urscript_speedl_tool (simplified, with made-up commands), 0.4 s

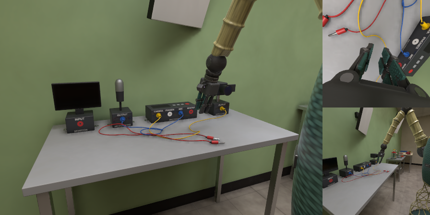R 202 247 913, -16 95 26, -43 -30 85, 26. Base. Camera 372, 0 26 97, 100 0 0

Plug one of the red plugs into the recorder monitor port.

speedl(in_tool([0.023, -0.154, -0.042, 0.24, -0.03, 1.21]), a=5)
rq_move(196)
set_base([0.000, 0.000, 0.000])
